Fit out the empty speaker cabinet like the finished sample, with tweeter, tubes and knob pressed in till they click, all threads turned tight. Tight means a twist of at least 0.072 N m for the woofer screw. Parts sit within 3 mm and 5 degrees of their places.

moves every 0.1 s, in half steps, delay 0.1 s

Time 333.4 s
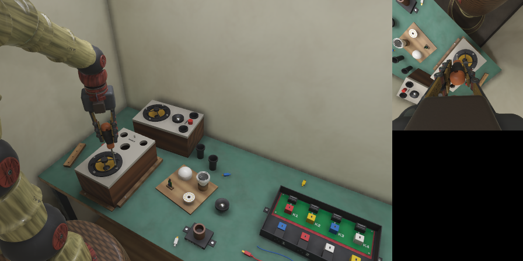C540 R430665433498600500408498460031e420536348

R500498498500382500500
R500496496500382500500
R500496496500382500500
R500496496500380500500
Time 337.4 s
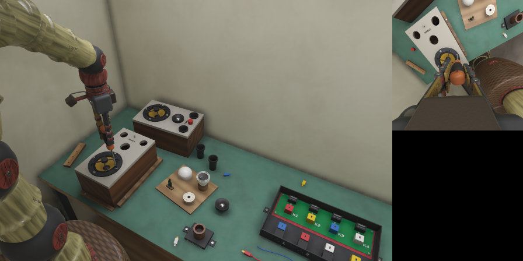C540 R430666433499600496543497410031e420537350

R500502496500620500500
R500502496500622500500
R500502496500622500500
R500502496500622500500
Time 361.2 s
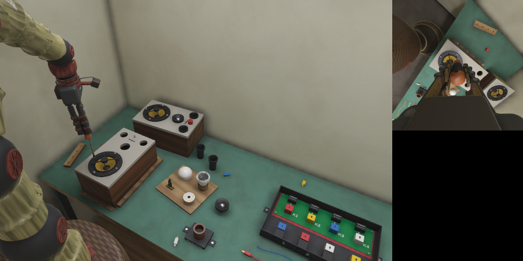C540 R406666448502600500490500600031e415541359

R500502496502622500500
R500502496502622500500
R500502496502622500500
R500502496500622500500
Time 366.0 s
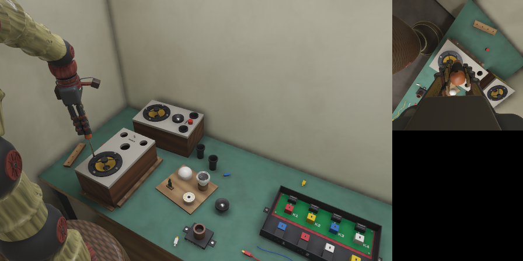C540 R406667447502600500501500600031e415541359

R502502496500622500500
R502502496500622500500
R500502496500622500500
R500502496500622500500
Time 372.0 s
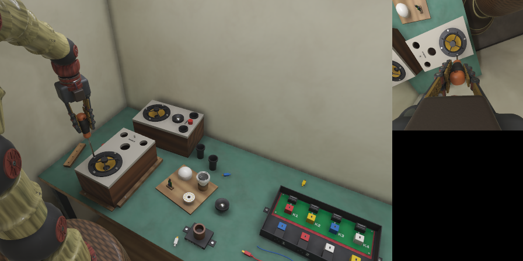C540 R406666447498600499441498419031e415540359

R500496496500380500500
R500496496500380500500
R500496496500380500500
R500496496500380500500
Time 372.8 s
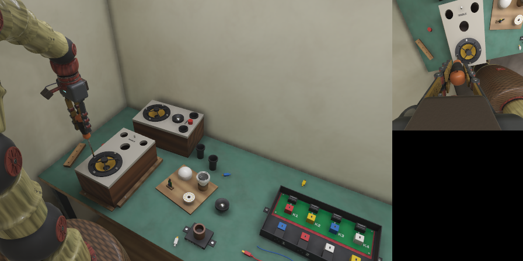C540 R406666447500600496588498453031e415540361

R500496496500380502500
R500496496500380500500
R500496498502380500500
R500496498502380500500
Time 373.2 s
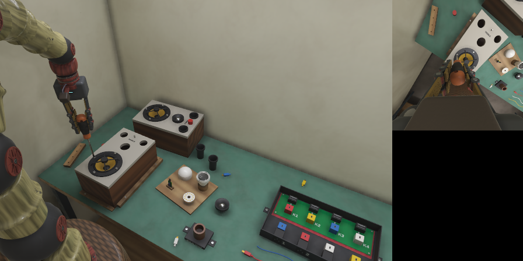C540 R406666447502600497597499526031e415540361

R502496496500380500500
R500496496500380500500
R500496498500380500500
R500496498502380500500
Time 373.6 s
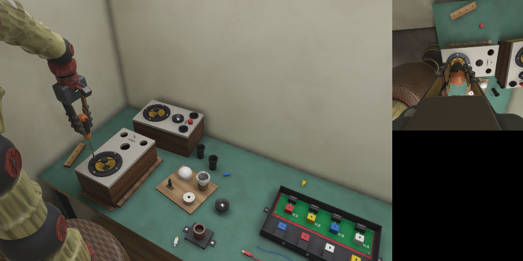C540 R406666447502600499543500590031e415540360

R500496496502382500500
R500498496500390500500
R500504496500428500500
R500508498500470500500
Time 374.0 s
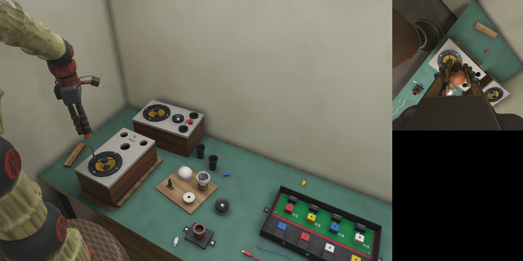C540 R406666447501600501463500593031e415540359

R500506496
hold
hold
R502502496500542500500
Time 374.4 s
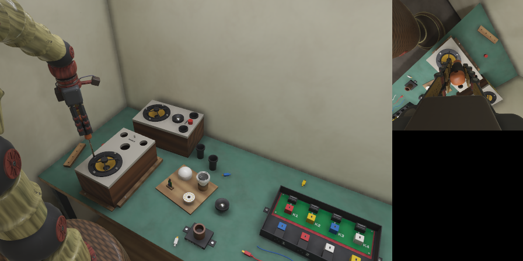C540 R406667447502600501460500592031e415540359

R502502496500582500500
R500502496500602500500
R500502496500604500500
R500502496500604500500
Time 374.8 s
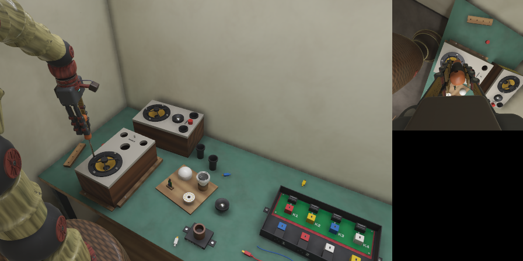C540 R406667447502600500513500599031e415540359

R502502496500604500500
R500502496500606500500
R500502496500606500500
R500502496500604500500
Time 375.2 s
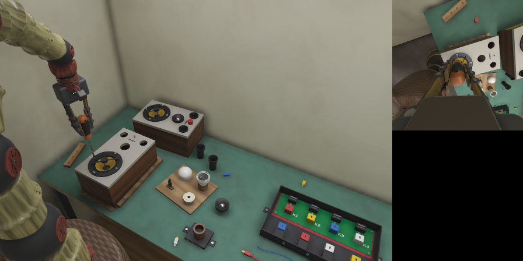C540 R406667447502600498576499565031e414541361

R500502496500602500500
R500502496500596500500
R500502496500588500500
R502502494500584500500
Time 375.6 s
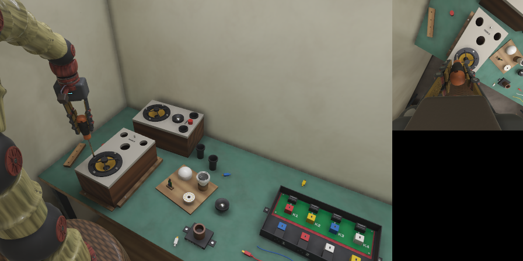C540 R406667448502600497600498501031e414541362

R502502494500584500500
R500502494500584500500
R500502494500580500500
R500496496500492500500
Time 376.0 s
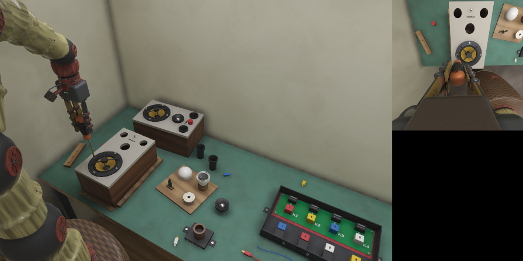C540 R406667447500600496585498447031e415541362

hold
R500496498500476500500
hold
hold
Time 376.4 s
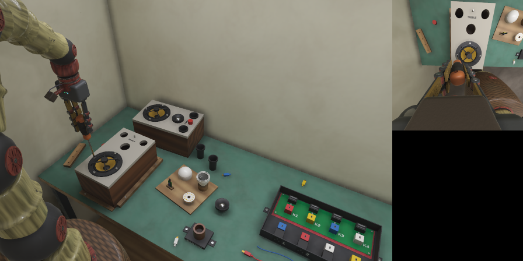C540 R406667448500600496590498456031e415541362

R502500494502518500500
R502502494502534502500
R502502494502530502500
R500502496
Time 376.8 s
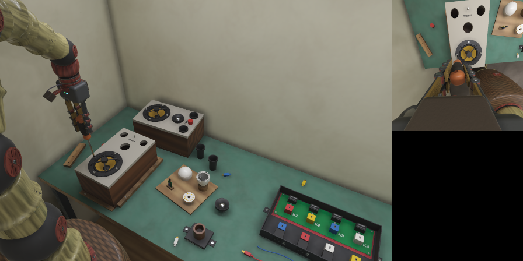C540 R406667447499600497582499443031e415541361

hold
hold
R500490498
R500478496500494500500
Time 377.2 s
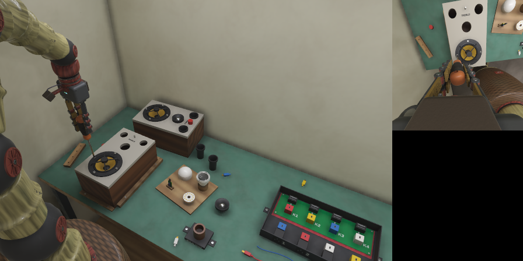C540 R406667447499600497582499442031e415541361

R500468496500454500500
R500466494500408500500
R503474488500384500500
R505478482500380500500
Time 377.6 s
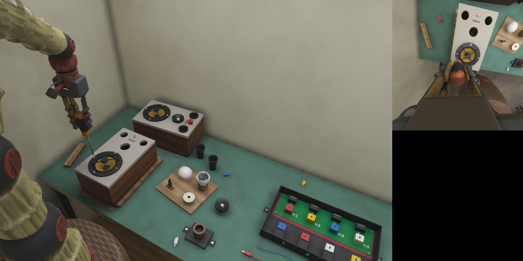C540 R406662447500600497598499481031e415540359

R507484472502380500500
R510488466502380500500
R512492460500380500500
R512494460500380500500
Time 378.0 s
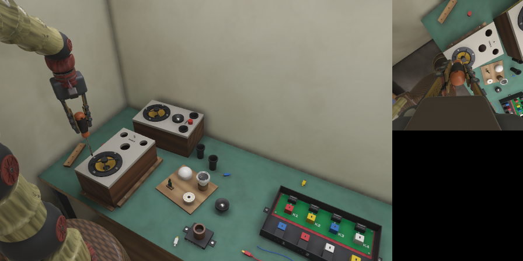C540 R408659441501600499571500570031e416538350

R512498458500380498500
R512498458500382498500
R510498460500382500500
R508502464500380500500
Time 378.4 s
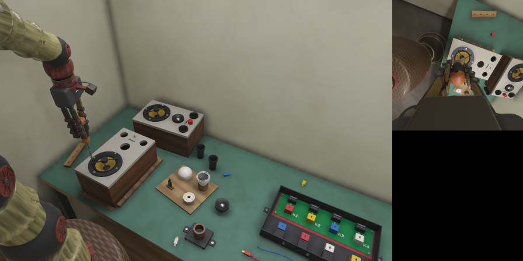C540 R410660433501600500494500600031e417537342

R507508470500380500500
R505512478500380500500
R505516486500380500500
R502516492502388500500
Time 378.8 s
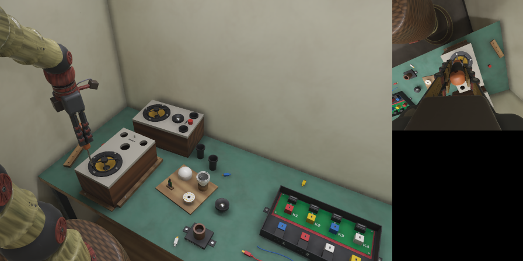C540 R411663428500600501421499561031e417537339

R500508496502428500500
R500500496500470500500
hold
hold
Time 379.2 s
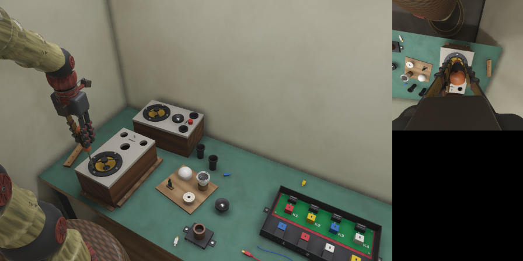C540 R411664428499600501405499532031e417537340

R500500496
R498504496
R498508496
R500510496502508500500
R500506496502548500500
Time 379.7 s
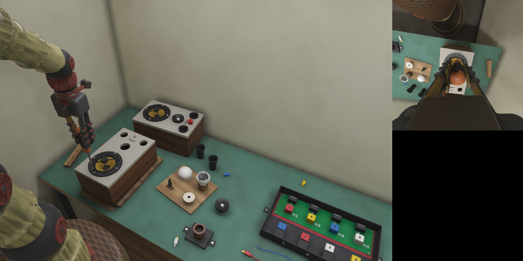C540 R411666428499600501405499533031e417537340

R500502496500590500500
R500502496500614500500
R500502498500620502500
R502502496500622502500
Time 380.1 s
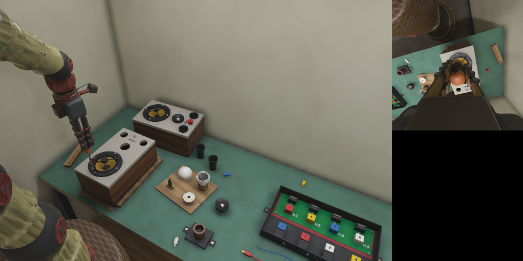C540 R411666428501600502443499582031e417537341

R502500498500622502500
R500500496500622500500
R500500496500620500500
R500500496500620500500
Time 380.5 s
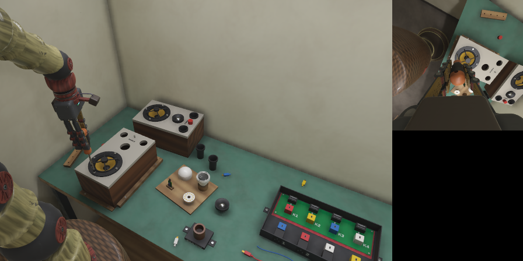C540 R411666428503600500525500597031e417538342

R500500496500622500500
R500500496500622500500
R500500496502620500500
R500500496502620500500
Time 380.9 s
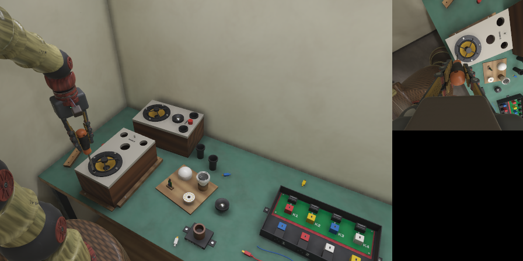C540 R411666428502600498585499553031e417538343

R500500496500622500500
R502500498500622500500
R502500496500620500500
R502500496502620500500
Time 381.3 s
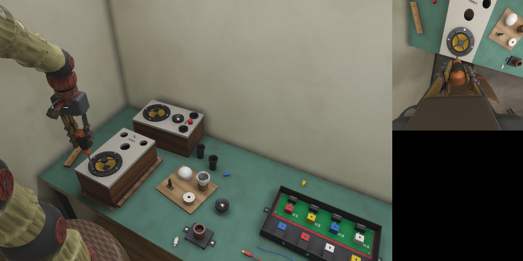C540 R411666428501600496596498471031e417538344

R500500496502622500500
R500500496500622498500
R500500496500620498500
R500500496500620500500
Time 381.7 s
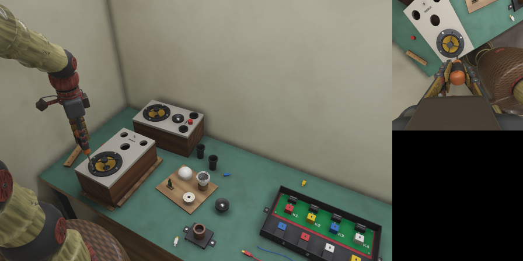C540 R411666428498600497530498405031e417538343

R502500496500622500500
R500500496500622500500
R500500496500620500500
R500500496500620498500
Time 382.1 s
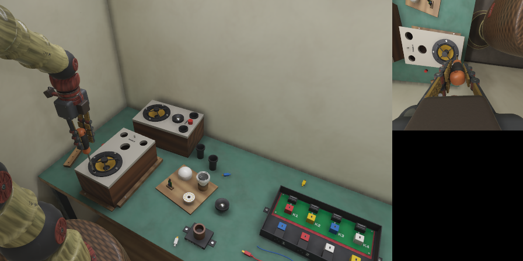C540 R411666428497600499448498415031e417538342

R500498496500614500500
R500494496500574500500
R500488496500522500500
R500486498498456500500
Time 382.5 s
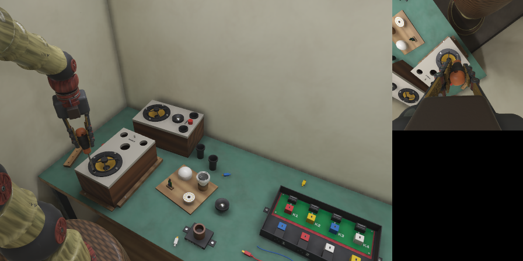C540 R411666428498600501407499463031e417537340

R500490498500408500500
R500496496500386500500
R500498496500382500500
R500496496500380500500
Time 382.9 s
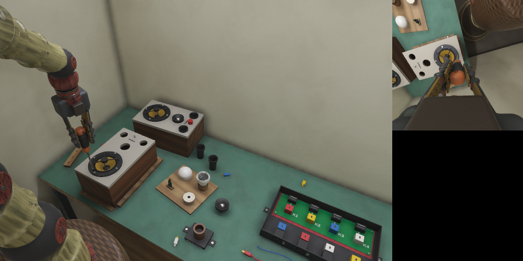C540 R411665428498600499447498415031e417537342

R502496498500380500500
R502496498500382500500
R500496496500382500500
R500496496500380500500
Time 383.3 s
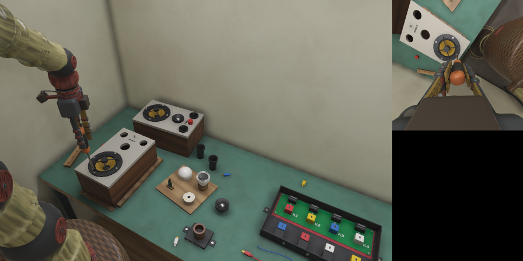C540 R411665428499600497529497404031e417537343

R500496496500380500500
R502496496500380500500
R502496498500380500500
R500496498500380500500
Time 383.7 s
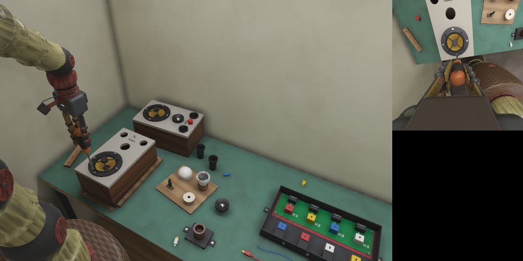C540 R411665428501600496591498460031e417537343

R500496498500380500500
R500496496500380500500
R500496496500382500500
R500496496500382500500
